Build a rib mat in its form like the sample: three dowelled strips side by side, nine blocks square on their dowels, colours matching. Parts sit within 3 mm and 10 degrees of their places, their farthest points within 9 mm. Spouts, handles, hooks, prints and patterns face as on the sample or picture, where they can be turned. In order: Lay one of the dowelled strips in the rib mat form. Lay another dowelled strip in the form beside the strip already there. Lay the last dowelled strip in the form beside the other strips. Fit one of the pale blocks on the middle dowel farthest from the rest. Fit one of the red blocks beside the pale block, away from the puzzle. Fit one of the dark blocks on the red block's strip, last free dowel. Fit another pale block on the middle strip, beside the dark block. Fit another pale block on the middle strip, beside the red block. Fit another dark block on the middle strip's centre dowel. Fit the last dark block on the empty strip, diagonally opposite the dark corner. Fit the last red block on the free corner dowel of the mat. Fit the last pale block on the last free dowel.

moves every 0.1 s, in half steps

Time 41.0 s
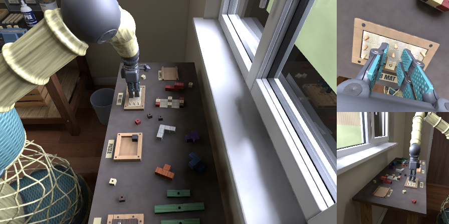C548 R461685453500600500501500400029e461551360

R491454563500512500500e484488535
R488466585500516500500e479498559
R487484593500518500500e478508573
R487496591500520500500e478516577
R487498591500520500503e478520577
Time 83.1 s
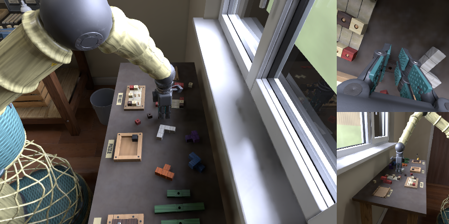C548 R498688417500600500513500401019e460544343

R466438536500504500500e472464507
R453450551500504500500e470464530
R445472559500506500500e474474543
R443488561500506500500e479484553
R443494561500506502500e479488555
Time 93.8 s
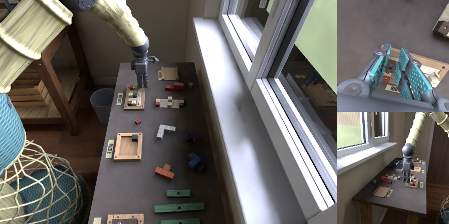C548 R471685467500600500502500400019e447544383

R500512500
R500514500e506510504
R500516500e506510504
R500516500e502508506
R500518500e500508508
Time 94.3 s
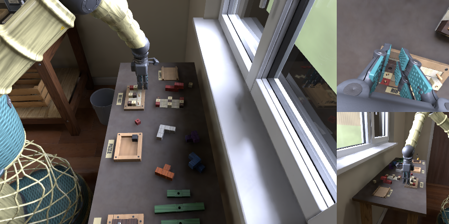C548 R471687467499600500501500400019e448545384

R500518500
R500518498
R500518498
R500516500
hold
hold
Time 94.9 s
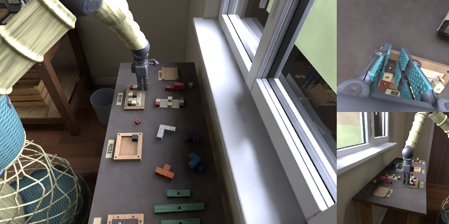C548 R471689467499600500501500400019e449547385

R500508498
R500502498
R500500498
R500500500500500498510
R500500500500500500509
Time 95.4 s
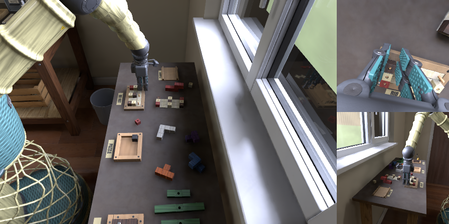C548 R471689467500600500501500400028e448546385

hold
hold
R500498500
R500486500
R500472496500498500500
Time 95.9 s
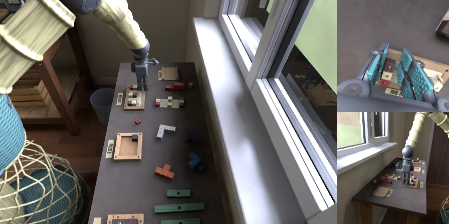C548 R471687467500600500502500400029e448546384

R499458474500490498500
R499452450500482498500e505466440
R500464430498474500500
R502482420498470502500
R502494418500470500500
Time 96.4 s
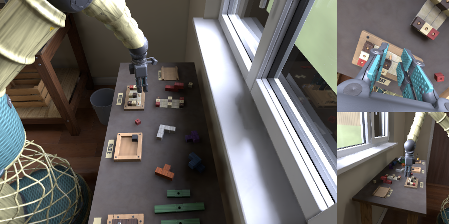C548 R471679450500600500522500403029e449538369

R502496418500470500503
R500498418498470500500e518492423
R502500418498468500500
R503504412500466500500
R501506406500466500500
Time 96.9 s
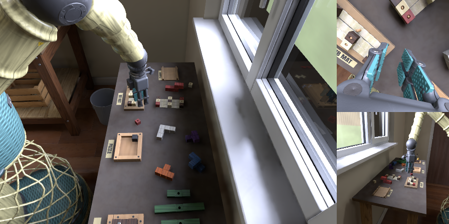C548 R472679427500600501551501414032e453535347

R499514412498468500500e514506423
R500522428498474500500
R502524454498482500500
R501518476498490500500
R500510492
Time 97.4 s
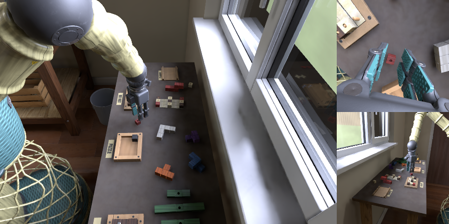C548 R471684413500600500565500424032e456537334

hold
R500500500500500500500
hold
R500500500
R500508500
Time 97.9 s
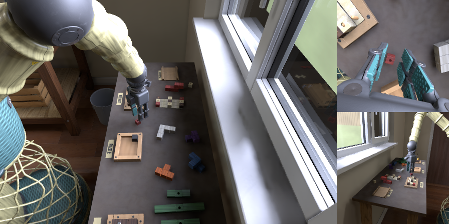C548 R472684413500600500565500424032e456537334

R498518500500502500500
R498526500
R498530500500502500500
R498528500e509514516
R500520500e509512510
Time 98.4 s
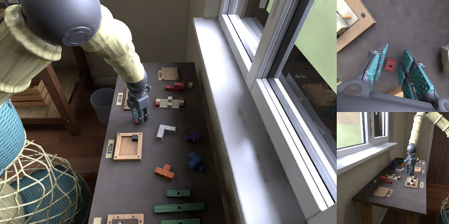C548 R471691413500600500564500423032e457540338

R500510500e504506506
R500504500e502502502
Re500502500
R500500500500500500469
hold
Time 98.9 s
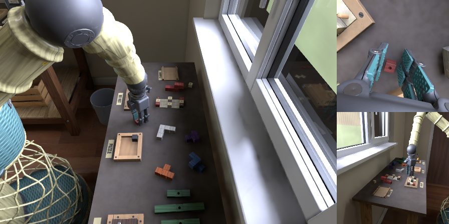C548 R471692413500600500564500423027e458541339

hold
hold
hold
hold
R498486502
R498470504500502500500
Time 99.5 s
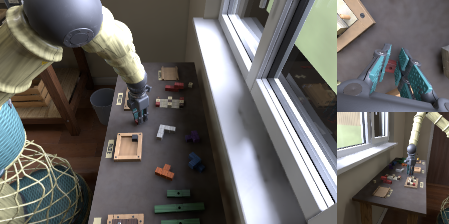C548 R471690413500600500564500423019e458540338

R499450512500510500500
R499442520500518500500e480472491
R500452530500524500500e482478507
R500472536500526500500e485484525
R500486538500528500500e486490537
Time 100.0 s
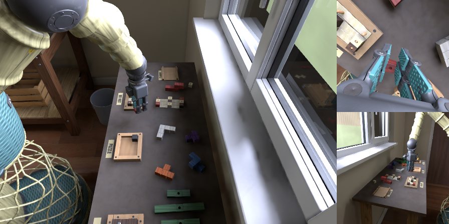C548 R471679420500600500548500412019e453534339

R500490538500530500500e488492541
R498494538500530500500e488494543
R498500538500530500500e488496545
R500504540500532500500
R500504542500534500500
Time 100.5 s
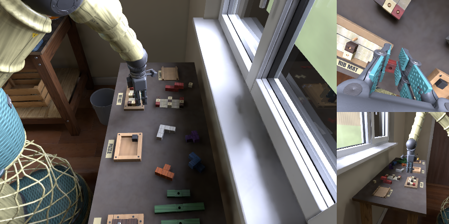C548 R471679430500600500520500402019e450532351

R500508540502532500500
R498514534502526500500
R499516522500518500500
R499514512500510500500
R500508506500506500500
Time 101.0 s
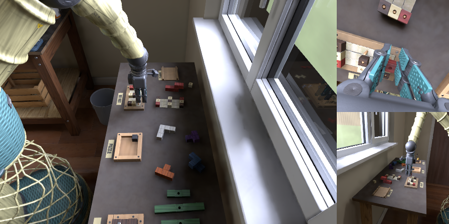C548 R471682437500600500502500400019e447533362

hold
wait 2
R498502500
R498506500
R498510500
R500510500e508508500
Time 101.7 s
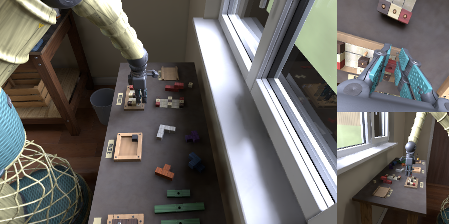C548 R471684437500600500501500400019e448534363

R500510500
R500510500
R498512500
R498512500
R500516500
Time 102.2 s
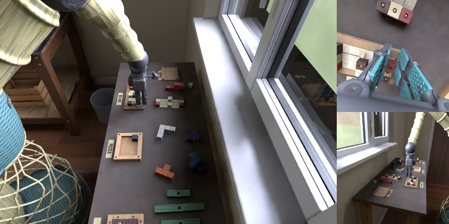C548 R471686437500600500502500400019e449535364

R500518500
R500518500
R500518500
R500518500
R500518500
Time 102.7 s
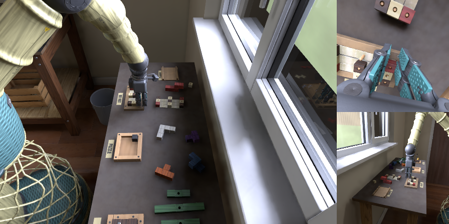C548 R471689437500600500502500400019e450537365

R500516500
hold
R500512500
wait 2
R500506500
R500500500
hold
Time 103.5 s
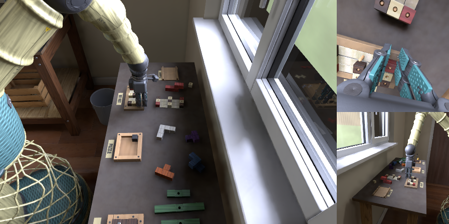C548 R471689437500600500502500400019e450537366

R500500500500500500510
R500500500500500500509
hold
hold
R498496500
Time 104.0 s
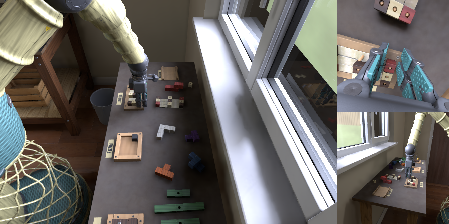C548 R471689437500600500502500400028e449537366

R500486500
R502472502
R515452511500502496500e489480483
R531440520500504492500
R552454531499508490500
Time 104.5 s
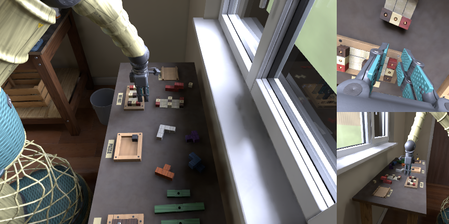C548 R475680439503600500500500400028e447533363

R566472541499510488500
R572488544499512486500e490510547
R575494546499512484500e491514553
R575498546499512482500e491520557
R575500546499512482503
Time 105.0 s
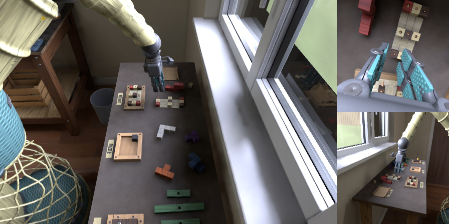C548 R494675451515599498489500401028e444536375

R581500550499512482500
R587498554497514482500
R591502553497514480500e496546572
R589504555497514480500e498552568
R591506553497514480500e500562570
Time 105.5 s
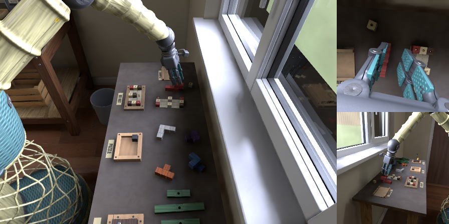C548 R518675465530595492477500403031e444547392

R587512552495514480500e502570568
R578522544495512482500e505574560
R562530535497508486500e505570550
R541528522500504492500
R523522511500502494500
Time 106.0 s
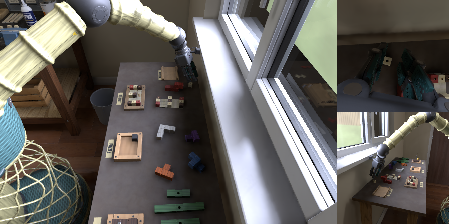C548 R536681475540591486467499405031e446565406

R508512504
hold
hold
hold
R502508500
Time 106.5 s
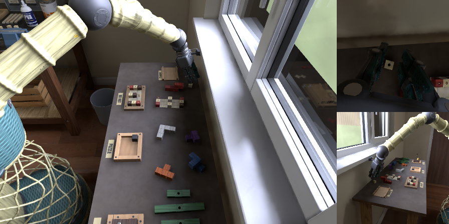C548 R537682476542590485467500406031e446567407

R504518500
R506526500500498500500
R504528500
R502526498
R500520500
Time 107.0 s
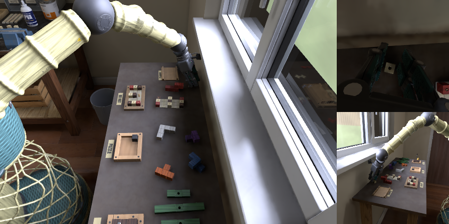C548 R538689475542590486468500405031e447571409

R500510500
hold
hold
R500500500500500500469
R500500500
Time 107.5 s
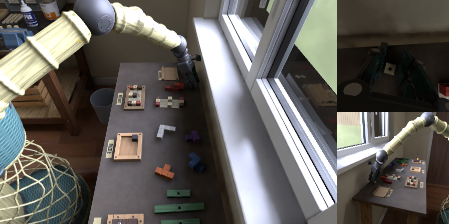C548 R538690475542590486468500405028e447572409

hold
hold
hold
hold
R498488500
R494472498
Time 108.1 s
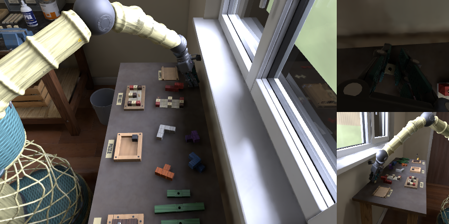C548 R538689475542590486468500405019e447572409

R480452495500498500500
R463442490500496500500e481434479
R445446485500494500500
R433462478500490502500
R425478474500490502500
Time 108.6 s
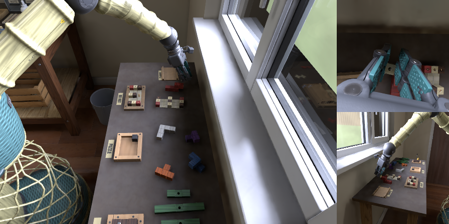C548 R525677471543590489474501403019e440554405

R423486474498490502500
R420494472498488500500e456442492
R418498472498488500500e456446492
R412500469500488502500e450446495
R408500467500488502500e444448497
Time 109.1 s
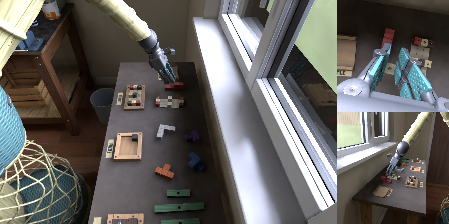C548 R503675464544590494485501401019e426538403

R406500467498486500500e440450499
R404500467498486500500
R404504465498488502500
R406508467500488502500e456466492
R418514472500488502500e481476483
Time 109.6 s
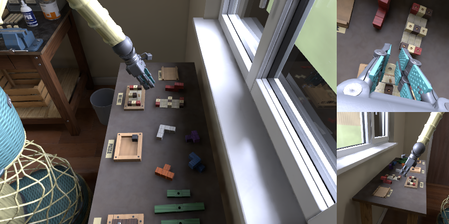C548 R477676455545590499497500400019e409526404

R435522477500490502500e495486486
R459522484498494502500e504498496
R476518493e506502500
R490510499500498500500e506504500
R498504498e504502500
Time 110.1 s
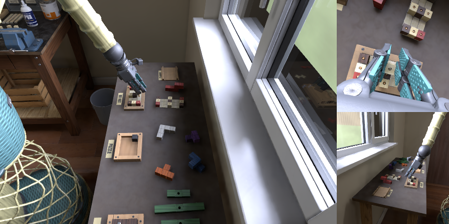C548 R469681452544590501502500400019e408524404

Re502500500
hold
hold
hold
R500502502
R498506504e510506499
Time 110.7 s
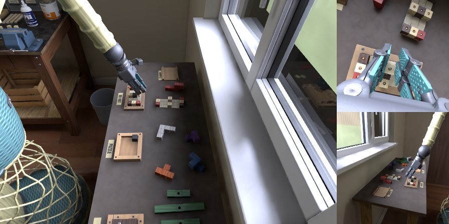C548 R469681452544590501502500400019e408524404

R498510504e516508495
R500510500e518508495
R498510500e518508495
R498510500e520508495
R498514500e518510497
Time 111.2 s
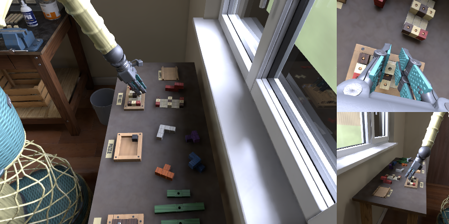C548 R469682452544590501502500400019e413526402

R498520500e518512501
R498524500e512514507
R500500500e492498504
hold
hold
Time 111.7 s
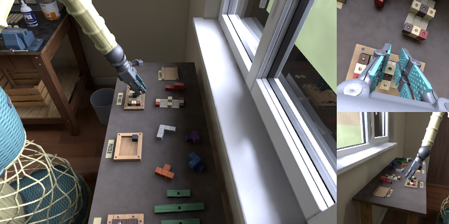C548 R469683453544590501502500400019e414526400

R498500500
hold
hold
R500498498
R502496498
R506496498
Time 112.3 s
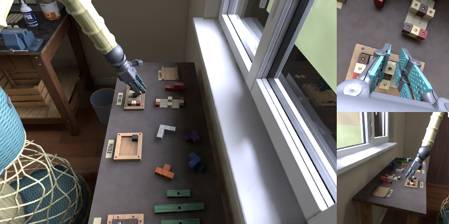C548 R469682452544590501502500400019e414526400

R508496498
hold
hold
hold
hold
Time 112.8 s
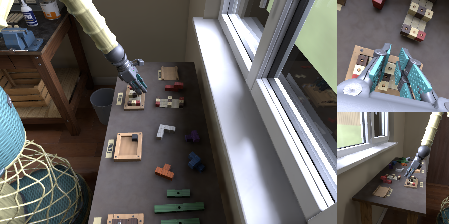C548 R470682452544590501502500400019e415525400

R500502500
R500506500
R500508500
R500510500
R500510500
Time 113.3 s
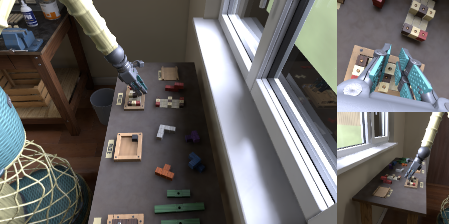C548 R470683452544590501502500400019e415526401

R500510500
R500514500
R500516500e506510506
R500518500e514512501
R500518500e518514499
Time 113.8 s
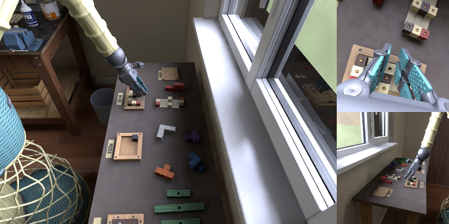C548 R470686452544590501502500400019e416528401

R500518500e520514499
R500518500e516514503
R500518500
R500516500
hold
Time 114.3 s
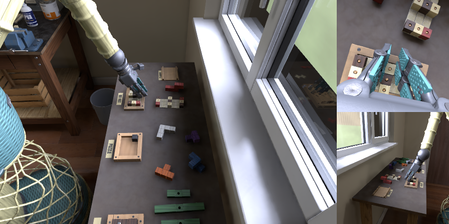C548 R470687452544590501502500400019e419529401

R500514500
hold
hold
R500508500
R500502502
R500500502
